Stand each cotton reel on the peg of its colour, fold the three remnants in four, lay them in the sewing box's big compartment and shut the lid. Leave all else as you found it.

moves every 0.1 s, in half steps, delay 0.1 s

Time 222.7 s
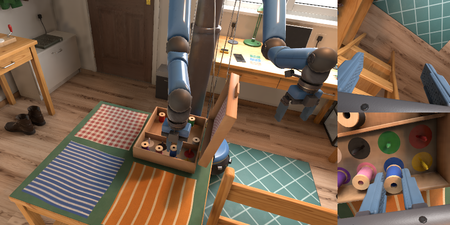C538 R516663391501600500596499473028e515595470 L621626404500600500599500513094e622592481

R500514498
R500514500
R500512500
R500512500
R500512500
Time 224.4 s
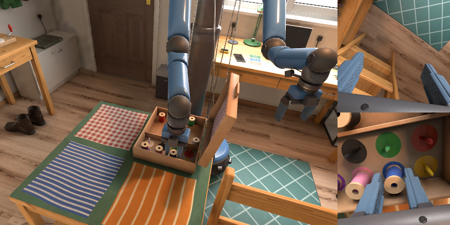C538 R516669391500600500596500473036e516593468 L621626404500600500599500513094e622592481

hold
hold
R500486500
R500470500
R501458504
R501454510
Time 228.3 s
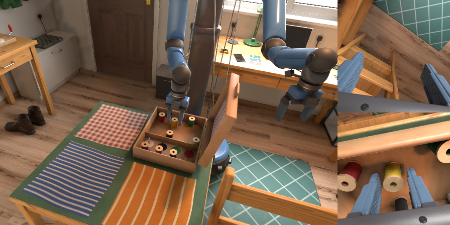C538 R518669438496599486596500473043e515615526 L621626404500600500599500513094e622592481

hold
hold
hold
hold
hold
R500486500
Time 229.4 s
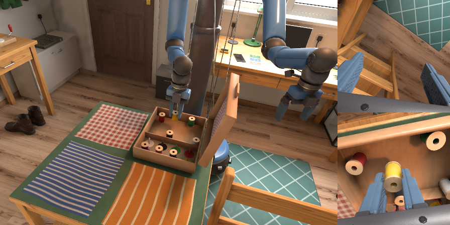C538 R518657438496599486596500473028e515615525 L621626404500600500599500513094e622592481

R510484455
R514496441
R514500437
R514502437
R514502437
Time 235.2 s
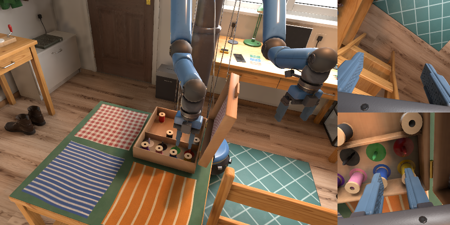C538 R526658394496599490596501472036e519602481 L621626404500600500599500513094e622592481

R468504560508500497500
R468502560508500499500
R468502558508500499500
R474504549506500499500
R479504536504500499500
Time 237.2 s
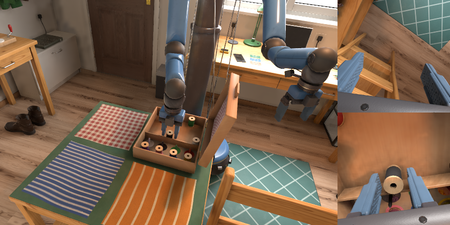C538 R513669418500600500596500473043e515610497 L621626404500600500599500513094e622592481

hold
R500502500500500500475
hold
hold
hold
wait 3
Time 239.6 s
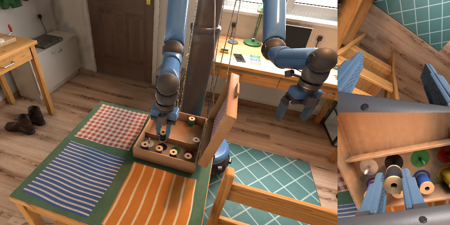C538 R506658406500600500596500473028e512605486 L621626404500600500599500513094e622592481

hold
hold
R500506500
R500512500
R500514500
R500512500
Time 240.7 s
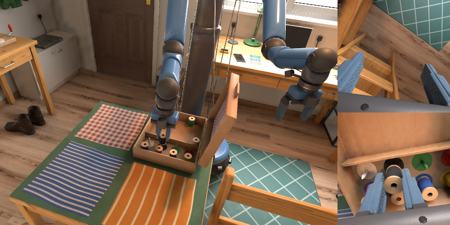C538 R506663406500600500596500473028e512605486 L621626404500600500599500513094e622592481

R500512500
R500512500
R500514500
R500514500
R500512500
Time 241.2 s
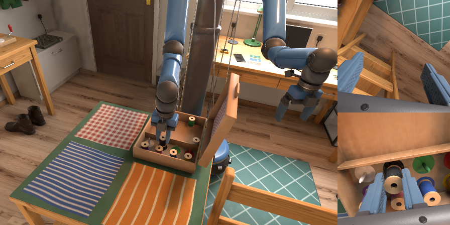C538 R506666406500600500596500473028e512605486 L621626404500600500599500513094e622592481

R500512500
R500512500
R500512500
R500512500
hold
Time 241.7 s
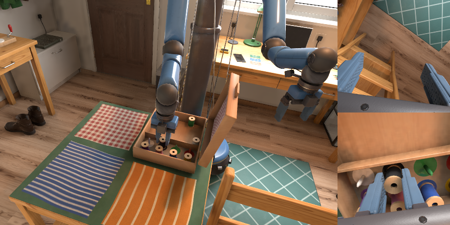C538 R506669406500600500596500473028e512605486 L621626404500600500599500513094e622592481

hold
R500504500500502498510
R500504500500502498508
R500504500500500500500
hold
hold
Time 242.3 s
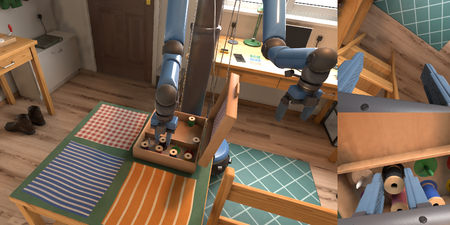C538 R506669406501600500596500472034e512605486 L621626404500600500599500513094e622592481

hold
R500486500
R500468500
R502456502
R507452509
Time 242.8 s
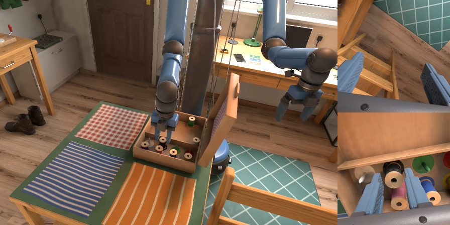C538 R506664406500600500596500472036e512605486 L621626404500600500599500513094e622592481

R521470525
R535490539
R544500548
R544502550
R544504550
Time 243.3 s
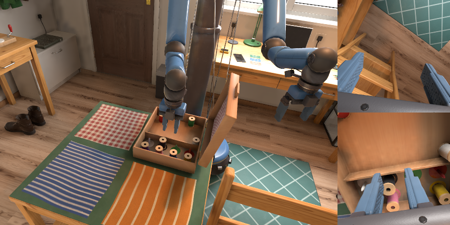C538 R514658416500600500596500473036e514608494 L621626404500600500599500513094e622592481

R544504548
R544504550
R544504550
R544502548
R544502548
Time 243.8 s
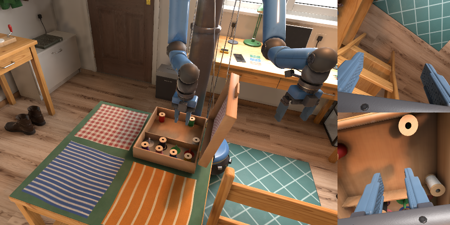C538 R525658428500600500596500472036e517612507 L621626404500600500599500513094e622592481

R544502550
R542502548
R535504539
R525504529
R512502516500500500500
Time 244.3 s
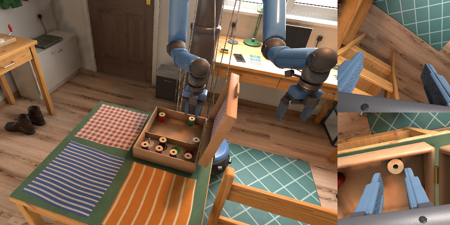C538 R537658441500600500596500473036e517614517 L621626404500600500599500513094e622592481

hold
hold
hold
R502510498500500500507
R502518498
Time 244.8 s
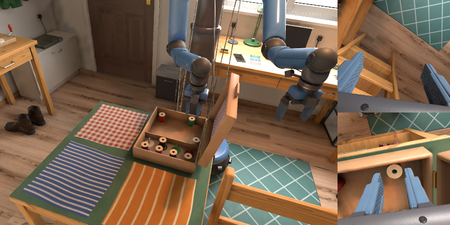C538 R538658443500600500596500472036e517614519 L621626404500600500599500513094e622592481

R500524498
R500530498
R500532498
R500532498
R500526498
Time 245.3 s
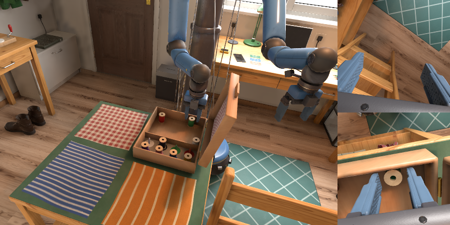C538 R539665442500600500596500473043e517614519 L621626404500600500599500513094e622592481

R500520498500498498500
hold
R500504500500500500500
hold
hold
R500502500500500500475
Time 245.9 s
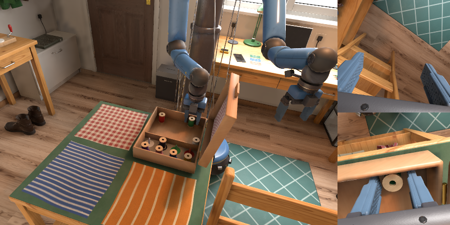C538 R539669442500600500596500473043e517614519 L621626404500600500599500513094e622592481

hold
hold
hold
hold
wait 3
R500488500
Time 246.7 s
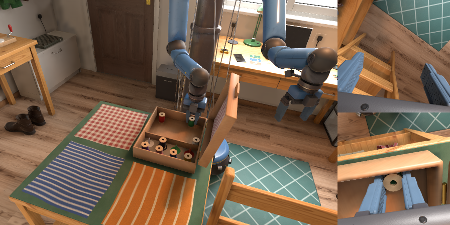C538 R539669442500600500596500473028e517614519 L621626404500600500599500513094e622592481

R500470500
R500454500
R498446500
R495452489
R491466479
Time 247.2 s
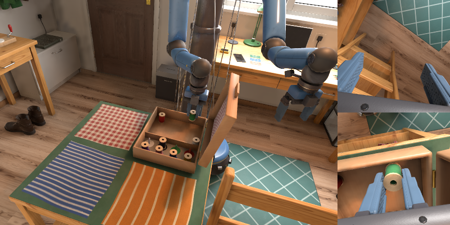C538 R538659442500600500596500473028e517614518 L621626404500600500599500513094e622592481

R483482462
R476496449
R473502444
R473502444
R473502442
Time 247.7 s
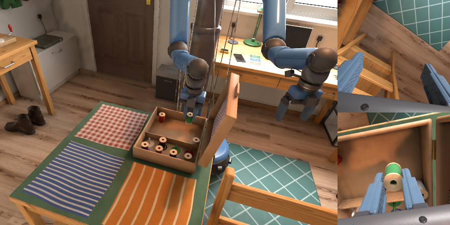C538 R533654429501600501596500473028e519612507 L621626404500600500599500513094e622592481

R473502442
R473500444
R473500444498500502500
R473502444
R475502444
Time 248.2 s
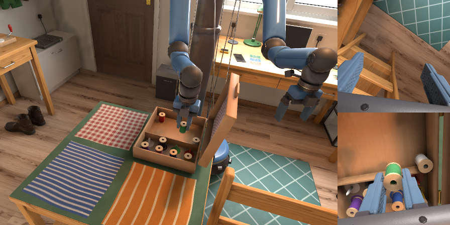C538 R526654415500600500596500473028e518608493 L621626404500600500599500513094e622592481

R475504446
R478508455
R485518472
R496526487
R500518498
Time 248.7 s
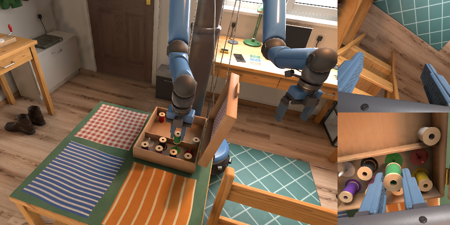C538 R520657402500600500596500473028e517603482 L621626404500600500599500513094e622592481

hold
hold
hold
R500504500
R500508500
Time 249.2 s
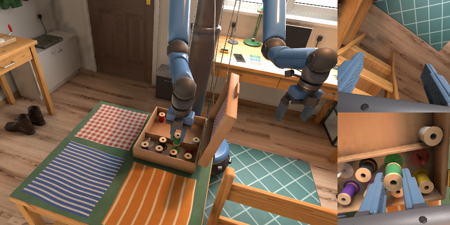C538 R520658402500600500596500473028e517603482 L621626404500600500599500513094e622592481

R500512500
R500512500
R500512500
R500514500
R500514500
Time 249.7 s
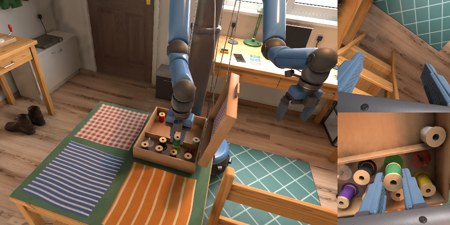C538 R520661402500600500596500473028e517603482 L621626404500600500599500513094e622592481

R500512500
R500512500
R500514502
R500514500
R500512500
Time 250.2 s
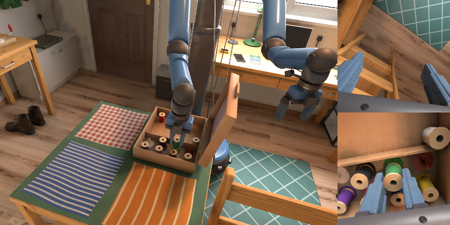C538 R520664402500600500596500473028e517603482 L621626404500600500599500513094e622592481

R500512500
R500514500
R500514500
R500512500
R500512500
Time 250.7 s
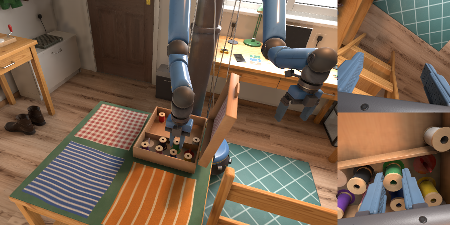C538 R520667402500600500596500473028e517603481 L621626404500600500599500513094e622592481

R500512500
R500510500
hold
hold
R500504500500502500510
R500504500500502500508
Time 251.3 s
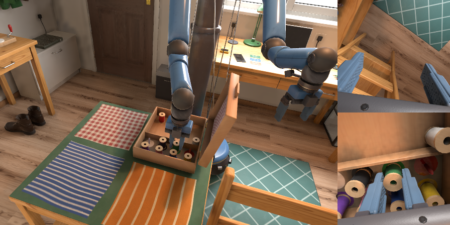C538 R520669402500600500596500473028e517602481 L621626404500600500599500513094e622592481

hold
hold
hold
hold
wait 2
R500484500
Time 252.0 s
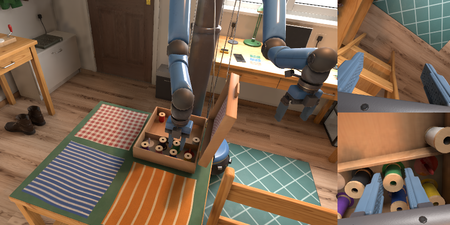C538 R520669402500600500596500472036e517602481 L621626404500600500599500513094e622592481

R500464500
R502452500500496500500
R504452502500492500500
R508470503500480498500
R513494506502470498500
